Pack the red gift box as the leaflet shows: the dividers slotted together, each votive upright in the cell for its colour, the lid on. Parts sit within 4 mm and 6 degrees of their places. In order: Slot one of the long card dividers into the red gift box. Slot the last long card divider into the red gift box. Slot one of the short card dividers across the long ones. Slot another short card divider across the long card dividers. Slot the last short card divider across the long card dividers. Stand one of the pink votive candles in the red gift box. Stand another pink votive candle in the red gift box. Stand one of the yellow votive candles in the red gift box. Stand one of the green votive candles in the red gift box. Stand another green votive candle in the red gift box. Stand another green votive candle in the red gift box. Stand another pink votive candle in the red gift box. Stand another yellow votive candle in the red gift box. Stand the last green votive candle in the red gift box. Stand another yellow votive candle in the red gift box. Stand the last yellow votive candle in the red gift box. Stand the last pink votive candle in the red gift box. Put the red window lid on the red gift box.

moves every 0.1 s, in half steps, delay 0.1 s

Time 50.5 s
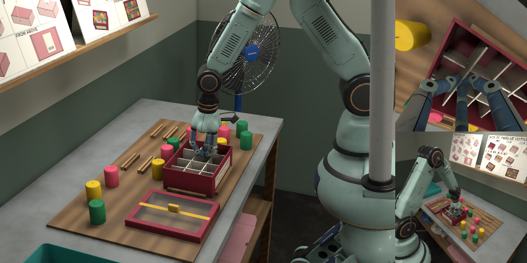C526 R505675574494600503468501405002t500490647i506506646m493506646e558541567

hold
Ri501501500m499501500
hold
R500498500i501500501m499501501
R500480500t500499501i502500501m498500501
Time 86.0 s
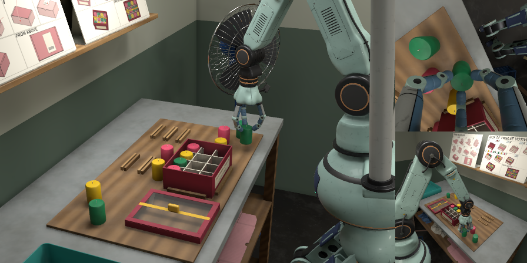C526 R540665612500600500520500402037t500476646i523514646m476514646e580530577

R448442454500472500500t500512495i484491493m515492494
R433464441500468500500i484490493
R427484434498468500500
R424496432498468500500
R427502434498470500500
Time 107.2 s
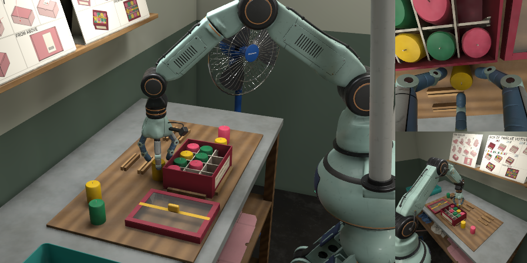C526 R470675561500600500418500442053t500465646i530517646m470517646e539560561

Ri496498500
Rt500503500i496498500m503498500
Rt500503500i496498500m503498500
Rt500503500i496498500m503498500
Rt500503501i496498500m503498501
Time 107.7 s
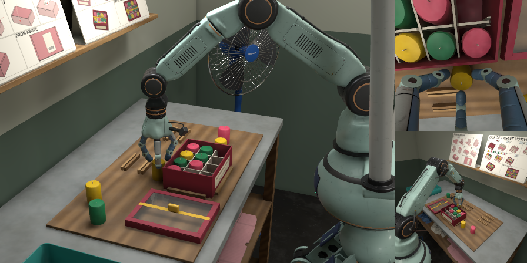C526 R470675561500600500418500442042t500471646i525514647m475514646e539560561

Rt500503501i501500500m499501500
Rt500504501i501500500m499501500
Rt500501499i498499499m503499499
Rt500505498i490494497m509495497
Rt500509496i484491493m516491494
Rt500513495i481490491m518490492
Ri482491492m517491493
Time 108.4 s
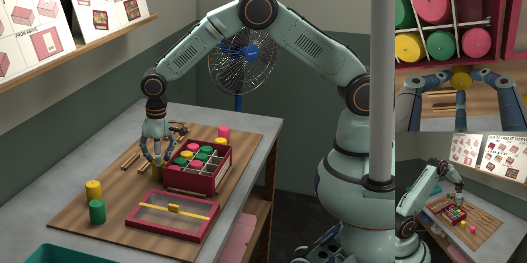C526 R470675561500600500418500442037t500474646i523513646m477513646e539560561

R500490500
R500470500m517492493
R500442500
R500418500
R510408495500490500500
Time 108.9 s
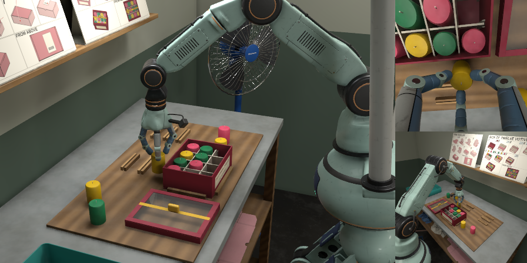C526 R470663561500600500418500443036t500474646i523513646m477513646e543554561

R523410486500472500500
R546428470500458500500
R569460456500450500500
R580492450500448498500
R578514450500448498500
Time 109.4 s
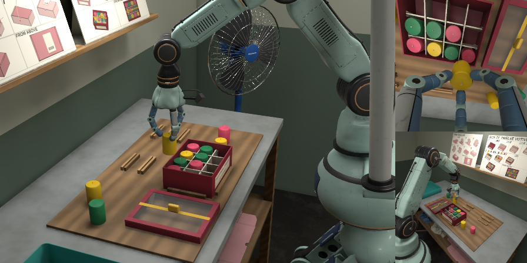C526 R484649552499600500445500416036t500474646i523513646m477513646e558540558

R565524459500456498500
R548526472500472498500
R527520484500486500500
R511510493
hold
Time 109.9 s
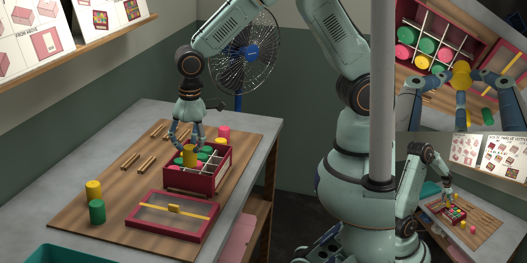C526 R494654545499600501466500406036t500474646i523513646m477513646e562537555

R500500500498500498500
Ri483490493m518493493
hold
hold
R498512500
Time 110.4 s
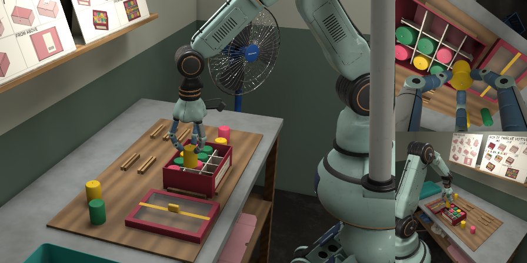C526 R495654545500600500467500406036t500475646i523513647m478514646e562537555

R498528500
R498540502
R500546502
R502548502i481491492m516492493
R500546502
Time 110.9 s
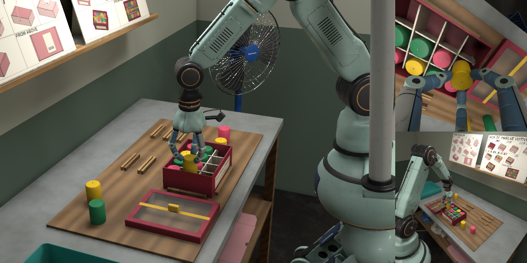C526 R494664546500600500467500406036t500475646i524512647m478514646e558540555

R500536500
R502526500
R502514500
hold
hold
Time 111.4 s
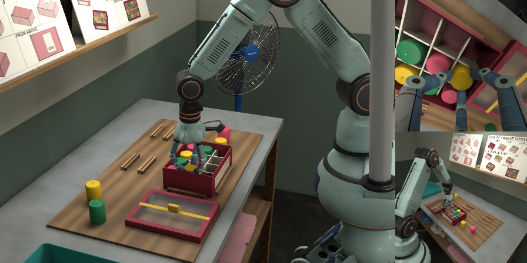C526 R495671546500600500467500406036t500475646i524513647m478514646e553544555

hold
R500500500t500506498i490496497m508496497
Rt500499500i499500500m501500500
Rt500498500i502501500m498501500
Rt500497500i503501500m498501500
hold
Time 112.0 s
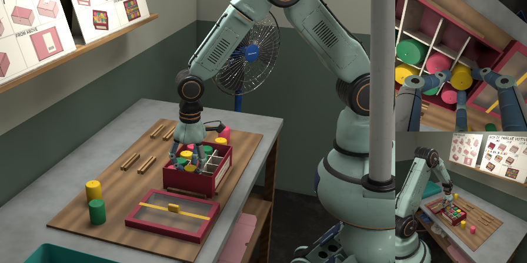C526 R495671546500600500467500406041t500472646i526514647m476515646e553544555

Ri502501500
Rt500499500i501501499m499500500
Rt500499500m499500500
R498490500
R498474500t500499500i499501500m499500500
R484462495500502500500
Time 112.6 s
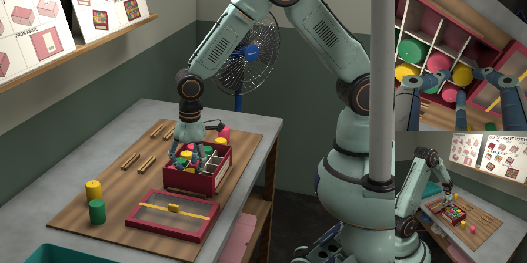C526 R494669546500600500467500406044t500470646i527515646m474515646e554543555

R457456489500504500500
R428466484500508500500
R412486477500510500500
R404498473500510500500
R402502476500508500500
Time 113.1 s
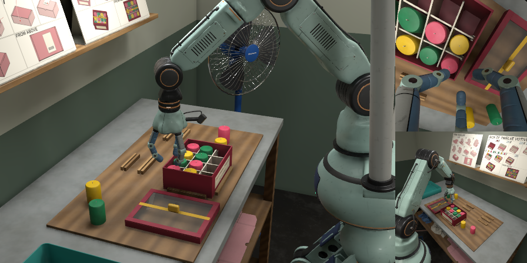C526 R476662541500600500460500408044t500470646i526516646m474515647e547550552

R402502478500508502500
R404502477500510502500
R410502477500510502500
R416504479500508502500
R430504481500506502500
